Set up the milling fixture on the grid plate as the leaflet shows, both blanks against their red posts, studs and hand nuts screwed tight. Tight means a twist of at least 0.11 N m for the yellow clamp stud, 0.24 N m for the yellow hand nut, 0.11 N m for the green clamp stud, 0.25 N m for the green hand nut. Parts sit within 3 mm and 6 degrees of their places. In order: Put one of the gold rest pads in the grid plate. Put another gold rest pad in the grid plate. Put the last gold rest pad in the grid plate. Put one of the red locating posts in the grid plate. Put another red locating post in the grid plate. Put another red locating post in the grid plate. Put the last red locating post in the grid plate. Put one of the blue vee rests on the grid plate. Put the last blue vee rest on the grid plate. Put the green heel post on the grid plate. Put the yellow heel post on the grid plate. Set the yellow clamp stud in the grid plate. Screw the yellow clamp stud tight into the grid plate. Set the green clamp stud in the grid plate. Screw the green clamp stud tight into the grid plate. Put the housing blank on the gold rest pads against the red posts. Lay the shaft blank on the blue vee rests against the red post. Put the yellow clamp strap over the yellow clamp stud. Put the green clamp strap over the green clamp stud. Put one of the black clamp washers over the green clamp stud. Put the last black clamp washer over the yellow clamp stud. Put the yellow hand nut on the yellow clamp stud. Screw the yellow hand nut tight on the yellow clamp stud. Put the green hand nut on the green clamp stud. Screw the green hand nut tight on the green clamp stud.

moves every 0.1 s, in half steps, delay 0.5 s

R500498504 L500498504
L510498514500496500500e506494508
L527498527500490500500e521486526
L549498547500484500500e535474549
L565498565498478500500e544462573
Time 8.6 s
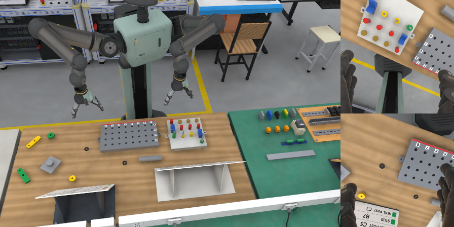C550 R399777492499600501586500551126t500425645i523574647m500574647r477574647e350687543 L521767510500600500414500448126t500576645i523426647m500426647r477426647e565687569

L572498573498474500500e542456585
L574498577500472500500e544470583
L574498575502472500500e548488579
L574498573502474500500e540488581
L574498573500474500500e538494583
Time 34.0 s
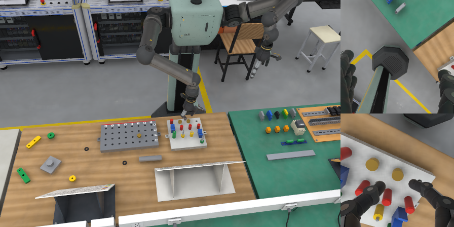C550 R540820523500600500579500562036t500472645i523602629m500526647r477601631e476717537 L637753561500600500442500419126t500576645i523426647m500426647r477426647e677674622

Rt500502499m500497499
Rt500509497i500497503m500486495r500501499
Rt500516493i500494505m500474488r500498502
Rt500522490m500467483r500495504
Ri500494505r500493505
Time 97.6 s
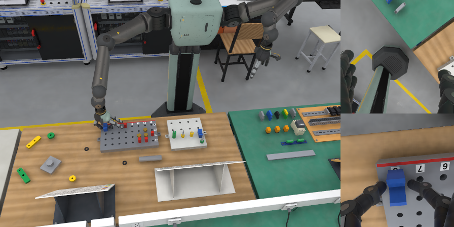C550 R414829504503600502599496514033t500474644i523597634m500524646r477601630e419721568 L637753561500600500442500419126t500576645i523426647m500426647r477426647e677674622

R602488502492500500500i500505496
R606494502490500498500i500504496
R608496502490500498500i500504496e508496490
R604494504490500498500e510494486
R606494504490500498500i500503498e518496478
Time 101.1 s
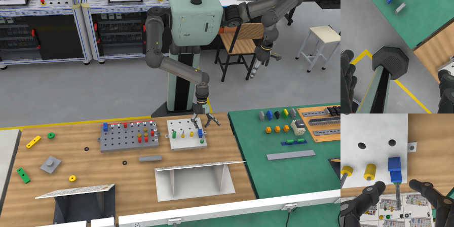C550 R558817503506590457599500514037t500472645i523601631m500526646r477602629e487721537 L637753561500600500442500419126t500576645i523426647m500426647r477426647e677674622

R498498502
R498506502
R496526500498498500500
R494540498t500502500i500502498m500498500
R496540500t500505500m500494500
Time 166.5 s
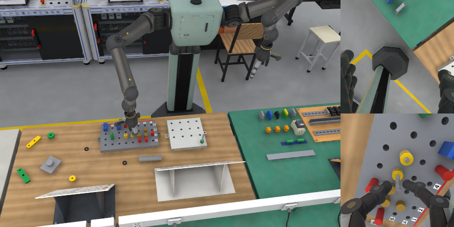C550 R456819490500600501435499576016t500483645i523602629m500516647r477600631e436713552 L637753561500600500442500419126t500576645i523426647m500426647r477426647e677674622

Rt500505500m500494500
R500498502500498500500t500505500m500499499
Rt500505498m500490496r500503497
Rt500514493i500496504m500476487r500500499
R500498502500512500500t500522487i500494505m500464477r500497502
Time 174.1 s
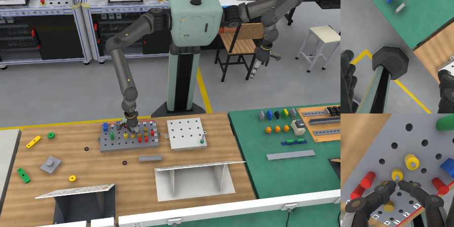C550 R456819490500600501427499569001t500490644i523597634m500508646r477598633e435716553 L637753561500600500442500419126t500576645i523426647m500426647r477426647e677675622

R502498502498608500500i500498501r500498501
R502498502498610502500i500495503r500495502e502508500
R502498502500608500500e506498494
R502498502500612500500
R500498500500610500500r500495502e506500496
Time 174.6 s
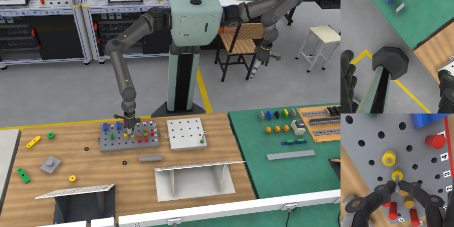C550 R456819490500600501522499598001t500490644i523589640m500508646r477587641e434720554 L637753561500600500442500419126t500576645i523426647m500426647r477426647e677674622

R500498500500610500500
R500498500500610500500e506498496
R500498500500610502500
R500498500500610502500e508500494
R500498500498608500500
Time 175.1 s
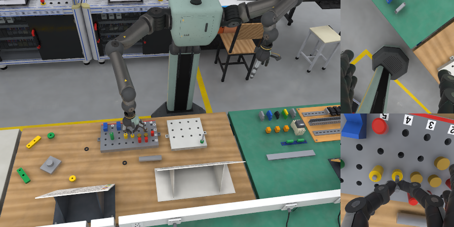C550 R456820490500600501595500530001t500490644i523584643m500508646r477581643e433723555 L637753561500600500442500419126t500576645i523426647m500426647r477426647e677675622

R498498502498608500500e500500498
R498498502500610500500e504498498
R498498502500610500500
R498498502500608502500t500517491i500499500m500474485e506502496
R498498502500610500500t500505498i500499500m500492497
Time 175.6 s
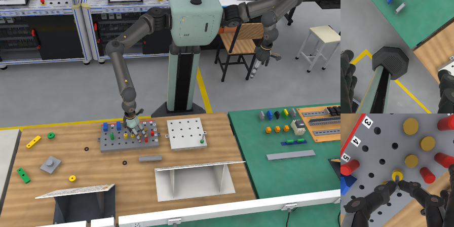C550 R456819490500600501574501433001t500490644i523584643m500508646r477578645e434723554 L637753561500600500442500419126t500576645i523426647m500426647r477426647e677674622

R498498502500600500500t500499500i500501500m500500501e506504494
R498498504500560500500m500501500
R498500504500520500500t500500499
Rt500500499m500500499
R500498502t500497500i500501499m500503499r500502499
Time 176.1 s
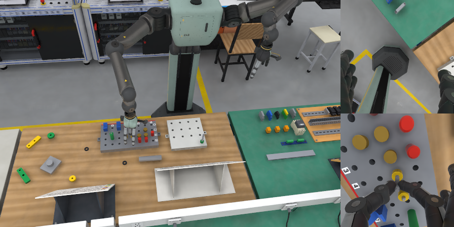C550 R456820490500600500481500402001t500490644i523583643m500508646r477578645e433723555 L637753561500600500442500419126t500576645i523426647m500426647r477426647e677675622

Rt500495500i500502498m500504499
Ri500501499
R502498502500490500500t500498500i500508495m500503500r500510495
R502498502500452500500i500512492m500502501r500513493
R500498502500416500500t500499501i500513491r500517490
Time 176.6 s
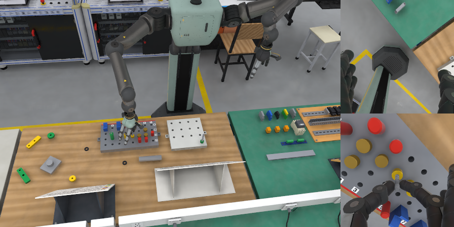C550 R456820490500600501446501416006t500487644i523584643m500511647r477578645e433724555 L637753561500600500442500419126t500576645i523426647m500426647r477426647e677675622

R500498502500400500500i500510492r500514490
R500496502500398500500r500510493
R500498502500400500500i500504496r500504496e510482494
R500498502500398500500i500504497r500504496
R500498502500398500500i500504496
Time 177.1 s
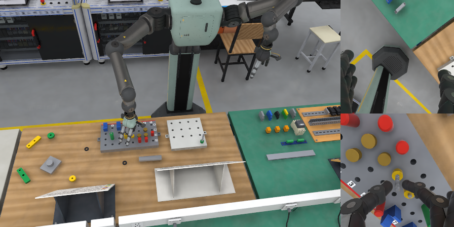C550 R456820490500600501468501405014t500483644i523594637m500515646r477589639e433723555 L637753561500600500442500419126t500576645i523426647m500426647r477426647e677675622

R500498502500398500500i500503497
R500498502500400500500
R500498502500400498500e512480494
R500498502500400500500
R500496502498398500500
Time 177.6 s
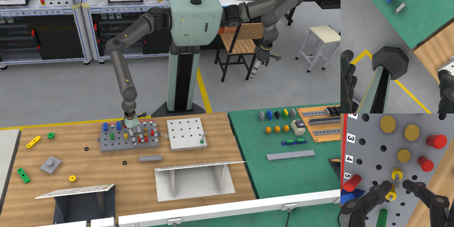C550 R456820490500600501559501420016t500482645i523601631m500516647r477602630e434719554 L637753561500600500442500419126t500576645i523426647m500426647r477426647e677674622

R500498504500398500500e504496496
R500498502500400500500
R500498502500398500500e504502496
R500498502500398500500
R498500502500398500500e504504496
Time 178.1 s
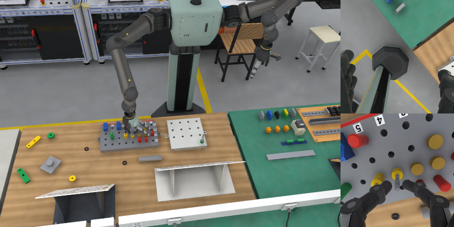C550 R456820490500600501600500503016t500482645i523603629m500516647r477603629e436714553 L637753561500600500442500419126t500576645i523426647m500426647r477426647e677675622

R500498502500400500500
R500498502500400500500e504504496
R502496502500398500500
R500498504500398500500e502504498
R500498502498398500500t500503500m500498500
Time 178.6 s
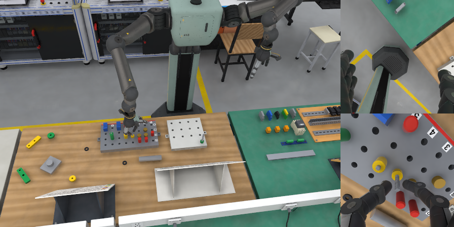C550 R456820490500600501554499584016t500482645i523603629m500516647r477603629e436713552 L637753561500600500442500419126t500576645i523426647m500426647r477426647e677675622

R500500502500400500500t500506500m500495500e504504496
R500496500500410500500m500495500
R500498502500448500500t500506500m500495500e502508498
R500498502500480500500t500506500m500495500
Rt500506500m500499500
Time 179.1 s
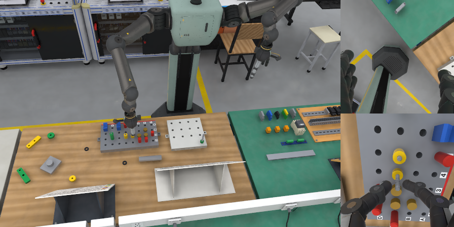C550 R456820490500600501462499592016t500482645i523603629m500516647r477603629e436713552 L637754561500600500442500419126t500576645i523426647m500426647r477426647e677675622

Rt500506497i500499501m500491496r500499501
R500498504500512500500t500514492i500495504m500476487r500496504
R500500504500548500500t500522486i500494505m500464477r500494505
R500498504500584500500t500524485i500494505m500463475r500494505
R500498504500598500500t500524486i500494505m500464476r500494505
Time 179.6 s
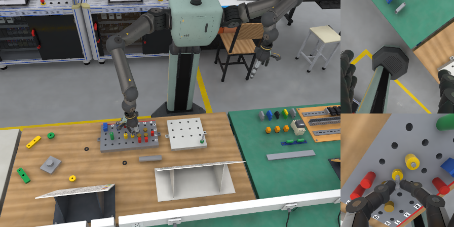C550 R456820490500600501420500560004t500489646i523603629m500511648r477603629e436714553 L637753561500600500442500419126t500576645i523426647m500426647r477426647e677675622

R500498504500602500500i500494505r500494505
R500496504500602500500i500493505r500493505e502510500
R500498504500600500500i500493504r500494504
R502498504500600500500i500494504
R500496504500602500500i500494504r500495503
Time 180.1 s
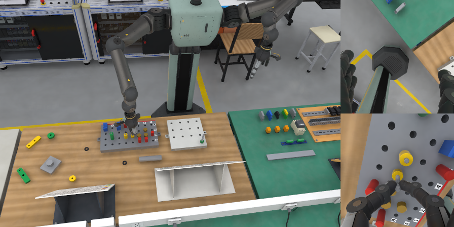C550 R456820490500600501454499589001t500491644i523597634m500509646r477597634e435716553 L637753561500600500442500419126t500576645i523426647m500426647r477426647e677675622

R502498504500602500500i500494503r500495503
R502498504500602502500i500497501r500495503
R502498504500600502500e506508498
R502498502500600500500i500497501r500498501e506500498
R502498502500600500500i500495502
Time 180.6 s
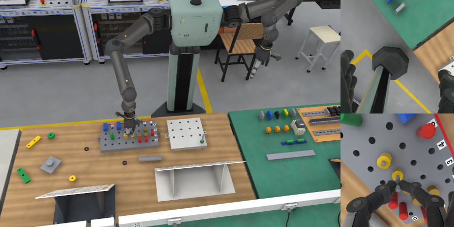C550 R456820490500600501546499589001t500491644i523587641m500509646r477589640e434720554 L637753561500600500442500419126t500576645i523426647m500426647r477426647e677675622

R502498502498600500500e504496494
R502498502498602500500r500498501
R502498502500600500500e506498496
R500498502500604500500
R500498502500602502500e506506496
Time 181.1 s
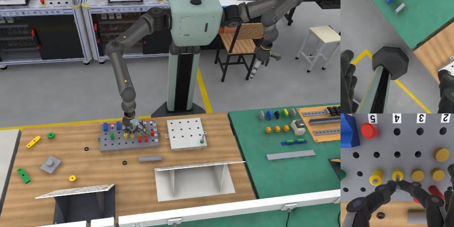C550 R456820490500600501599499513001t500491644i523581643m500509646r477583643e433723554 L637753561500600500442500419126t500576645i523426647m500426647r477426647e677675622

R500498502500600500500e506496494
R500498500500602500500
R500498500500602500500e506500498
R500498500500600500500t500517491m500473485
R498498502500602502500t500505498m500492497e504506500
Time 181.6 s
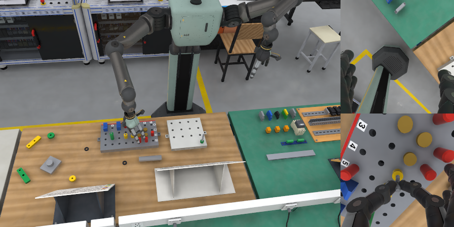C550 R456820490500600500567500426001t500491644i523578645m500509646r477582644e433723555 L637753561500600500442500419126t500576645i523426647m500426647r477426647e677675622

R498498502500592500500t500499500m500501500
R498498502500556500500
Rt500499500m500501500
hold
R498500504500500500500t500497499m500503499
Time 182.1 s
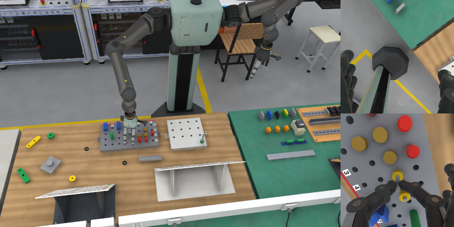C550 R456820490500600501478501402001t500490644i523578645m500509646r477581644e433723554 L637753561500600500442500419126t500576645i523426647m500426647r477426647e677675622

Rt500492499i500509495m500507499r500508495
R500498502t500487499i500516491m500510500r500512492
Rt500489500i500517490m500509500r500513492
Rm500506501r500513491
R502498502500492500500t500497501i500509493r500510493
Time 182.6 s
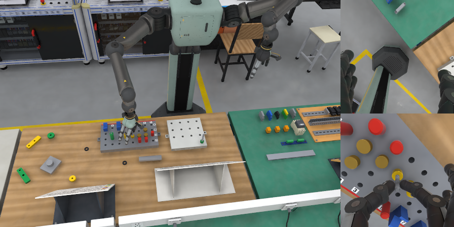C550 R456820490500600501446501416006t500488645i523578645m500512647r477581644e433724555 L637753561500600500442500419126t500576645i523426647m500426647r477426647e677675622

R502498502500464500500i500507494r500506495
R500498502500438500500
R500498502500426500500r500502498
R500498502500426500500
R500498502500426500500r500501499e508484496
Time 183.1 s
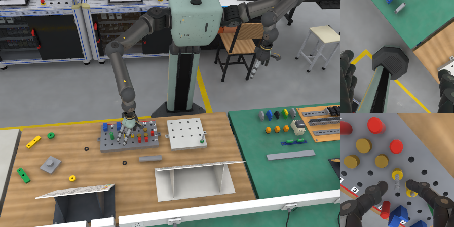C550 R456820490500600501447501415029t500476644i523596635m500522646r477598633e433725555 L637753561500600500442500419126t500576645i523426647m500426647r477426647e677675622

R500502502500432500500i500501500r500503497
R500516502498460500500r500503497
R500532502
R500540502r500503497
R500534502
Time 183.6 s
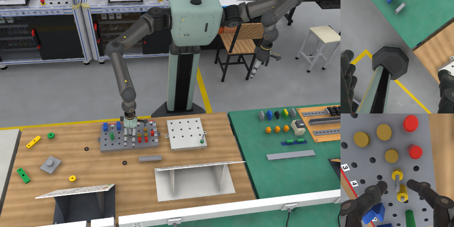C550 R456820490500600501504501400030t500475645i523602629m500523647r477600631e434723554 L637753561500600500442500419126t500576645i523426647m500426647r477426647e677675622

R500518502
hold
hold
hold
R500498502
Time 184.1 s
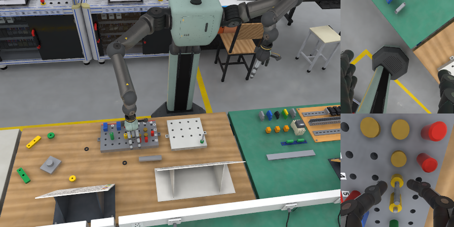C550 R456828490500600500529500404030t500475645i523603629m500523647r477600631e436725553 L637753561500600500442500419126t500576645i523426647m500426647r477426647e677675622

Rt500503500m500498500r500502498
Rt500506500m500494500
Rt500509500m500491500
R500500504t500503500m500498500
R498500504500502500500t500508497i500499501m500489496r500502498
R498498502500510500500t500516493i500496503m500475488r500499501
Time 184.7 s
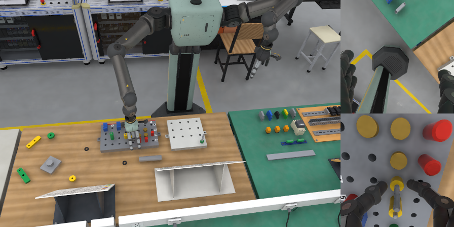C550 R456829490500600500529500404030t500475645i523603629m500523647r477600631e436725553 L637753561500600500442500419126t500576645i523426647m500426647r477426647e677675622

R500498502500518500500t500524488i500493506m500463479r500496503
R500498502500522500500t500524488i500494505m500464479r500494504
R500496502500522500500t500525488i500494505m500464479r500494505
R500496502500522500500i500494505r500493504
R500496502500522500500i500493505r500493504
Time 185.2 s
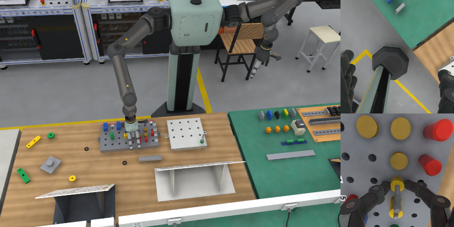C550 R456829490500600500527500404018t500482645i523602630m500517646r477599632e435726553 L637753561500600500442500419126t500576645i523426647m500426647r477426647e677675622

R500496502500522500500r500493504
R500496502500522500500r500493504
R500496502500522500500i500497502r500493504
R500496502500522500500
R500496502500522500500r500496502
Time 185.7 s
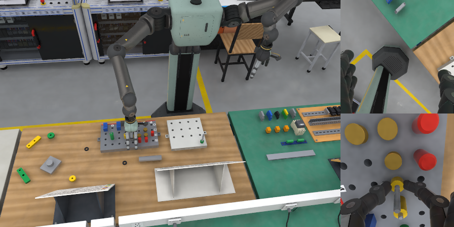C550 R456829490500600501508501400015t500483644i523593637m500516646r477590639e435727553 L637753561500600500442500419126t500576645i523426647m500426647r477426647e677675622

R500496502498520500500
R500496502498512500500
R500496502500504500500
hold
hold
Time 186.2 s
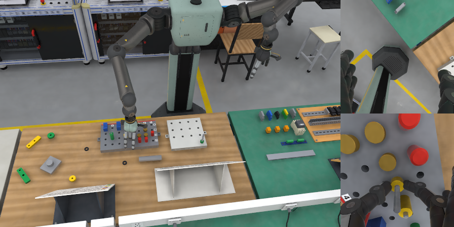C550 R456829490500600501488501401015t500483644i523588641m500515646r477581644e435728554 L637753561500600500442500419126t500576645i523426647m500426647r477426647e677675622

hold
hold
hold
R500494502
hold
hold
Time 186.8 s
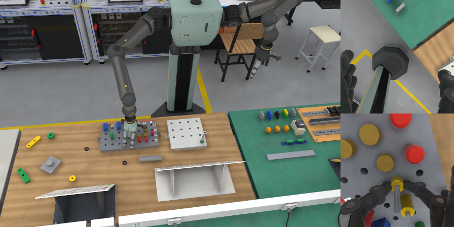C550 R456829490500600500481500402015t500483644i523587641m500515646r477579645e435728554 L637753561500600500442500419126t500576645i523426647m500426647r477426647e677675622

Rt500517493m500473487r500499500
Rt500505498m500492497
Rt500499500m500501500r500501500
Rr500501500
hold
Rt500500499m500500499
Rt500497500m500503500
Rt500494500i500506496m500506500r500509495
Rt500494500i500508494r500514492
Rt500497500r500514492
Ri500504497r500513491
Ri500512491r500509493
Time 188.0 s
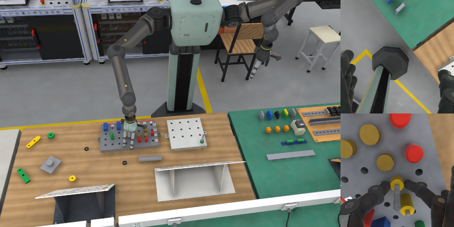C550 R456828490500600500480500402020t500480645i523587641m500518646r477579645e435728554 L637753561500600500442500419126t500576645i523426647m500426647r477426647e677675622

Ri500511491
Ri500507494r500504496
R500492504i500504496r500504496
R500470504e498480498
R502444502i500504497r500502498
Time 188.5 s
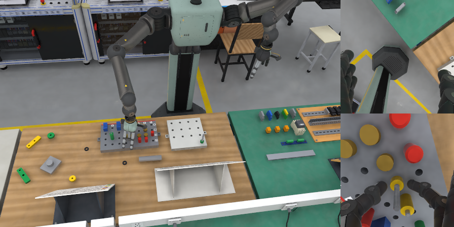C550 R456828490500600500480500402031t500475645i523591638m500523646r477595636e435728554 L637753561500600500442500419126t500576645i523426647m500426647r477426647e677675622

R504422502e494458498
R512416502500494500500i500503497e500440496
R534438499500472500500i500501499r500502498e518444488
R558464499500448500500
R574484498502436500500
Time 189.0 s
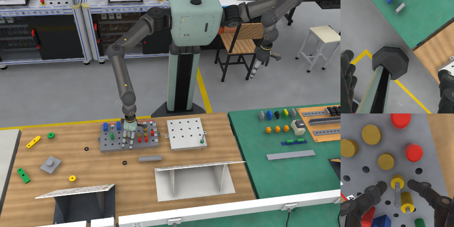C550 R456826490500600500480500402031t500475645i523600632m500524646r477598633e434726554 L637753561500600500442500419126t500576645i523426647m500426647r477426647e677675622

R582492496502432500500
R584494498500430500500
R582492500500432500500t500499500r500505496
R580490500500432500500e553484473
R580492498498432500500e559486473
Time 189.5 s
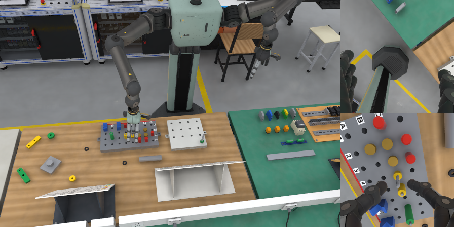C550 R463810490500600500501500400031t500475645i523603629m500524646r477596635e435714553 L637753561500600500442500419126t500576645i523426647m500426647r477426647e677675622

R584494496498430500500r500504496e561486475
R582494498500432500500m500501500r500503497
R582494498500432500500r500503497
R582494498500430500500
R580500498500432500500
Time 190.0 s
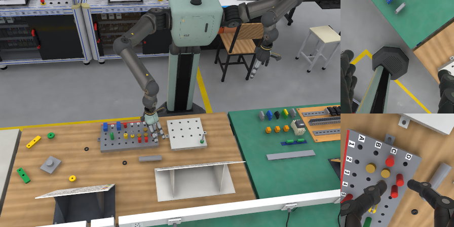C550 R485808489500600501562501421032t500474645i523603629m500524646r477598633e447711546 L637753561500600500442500419126t500576645i523426647m500426647r477426647e677675622

R582502498500430498500
R582504498500430500500
R580504498500432500500e586494492
R584504498498430498500
R582504498498430500500t500499500m500501500
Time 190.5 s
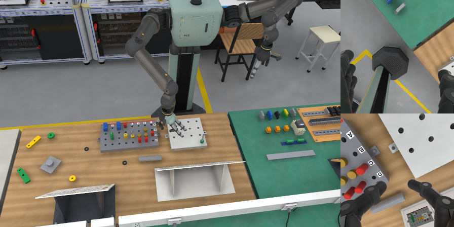C550 R508806487499600500597501476033t500474645i523603629m500524646r477599632e464707540 L637753561500600500442500419126t500576645i523426647m500426647r477426647e677675622

R580504498500432500500
R580502498500432500500e588520508
R578504498498430500500e586526512
R576510498498432498500e588536522
R564520499500444498500e586550520
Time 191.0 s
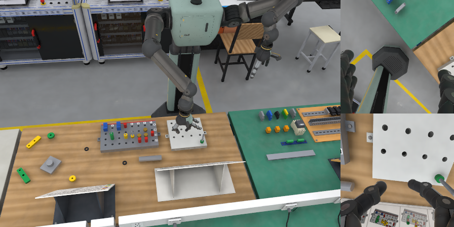C550 R531808486500600500591500542033t500474645i523603629m500524646r477599632e486706537 L637753561500600500442500419126t500576645i523426647m500426647r477426647e677674622

R546534501500460500500e577554524
R524544502498478500500e550552519
R504540502
R496526504
hold
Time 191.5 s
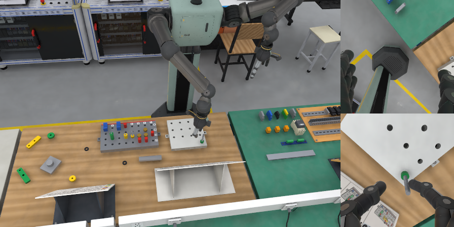C550 R553809484500600500547500588034t500473645i523603629m500525646r477599632e510711540 L637753561500600500442500419126t500576645i523426647m500426647r477426647e677674622

hold
R496498504500500500500
hold
hold
hold
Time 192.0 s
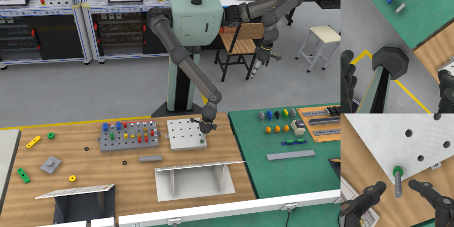C550 R560819484499600500529500596034t500473645i523603629m500525646r477599632e520722544 L637753561500600500442500419126t500576645i523426647m500426647r477426647e677674622

hold
R494498504
R492500506
hold
hold
hold
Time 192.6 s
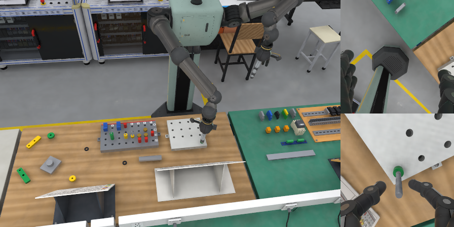C550 R560819484499600500529500596034t500473645i523603629m500525646r477599632e520722544 L637753561500600500442500419126t500576645i523426647m500426647r477426647e677674622

R498520506
R498542506t500501500m500499500
R498546506t500505500m500495500
R496536504t500508500m500492500
R496520504t500511500m500489500
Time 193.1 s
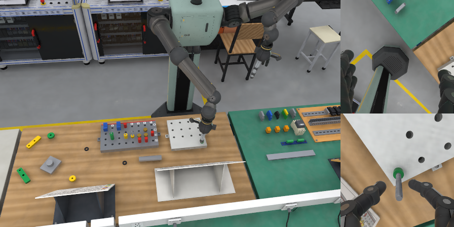C550 R559820484499600500529500596034t500473645i523603629m500525646r477599632e519721543 L637753561500600500442500419126t500576645i523426647m500426647r477426647e677674622

Rt500506500m500495500
Rt500505498i500498502m500491497r500502498
Rt500512494i500494505m500479490r500499500
Rt500520490m500468483r500497503
Rt500520490i500494505m500469483r500495504
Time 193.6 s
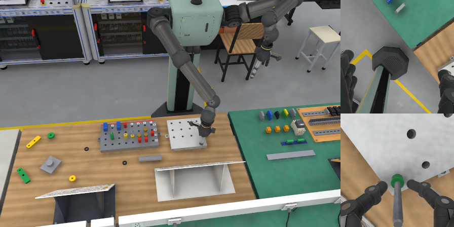C550 R560829484499600500529500596027t500477645i523603629m500521647r477599632e523729546 L637753561500600500442500419126t500576645i523426647m500426647r477426647e677674622

Rt500521491i500494505m500468483r500495503
Ri500494505r500495503
R496494504t500520491i500493505r500495503
Rr500493504
hold
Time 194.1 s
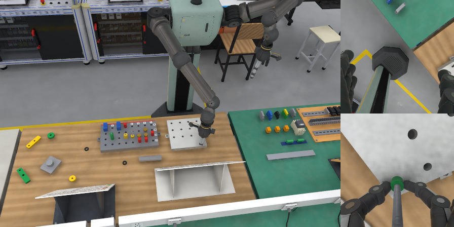C550 R560830484499600500529500596016t500482644i523598633m500516646r477596635e523730546 L637753561500600500442500419126t500576645i523426647m500426647r477426647e677674622

Ri500498501r500493504
Ri500497502r500494503
hold
R496488504
R496474504r500497501
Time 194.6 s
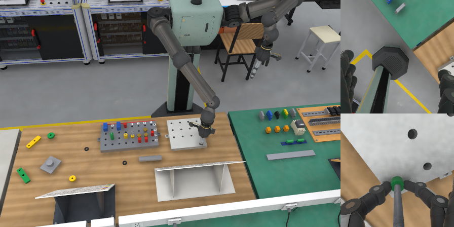C550 R560830484499600500529500596015t500483644i523590640m500516646r477588640e523730546 L637753561500600500442500419126t500576645i523426647m500426647r477426647e677674622

R496458504
R496446504i500501499
R498452506502494500500
R496472506502486500500i500500499
R498486506500478500500i500498501
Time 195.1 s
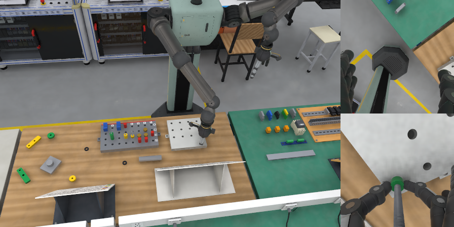C550 R560829484499600500529500596015t500483644i523586642m500516646r477580644e523729546 L637753561500600500442500419126t500576645i523426647m500426647r477426647e677674622

R496494504500470500500i500496502
R496496502500466500500i500495503
R496498504500466500500e508510504
R496498504500466498500
R496498504500466498500e502510502
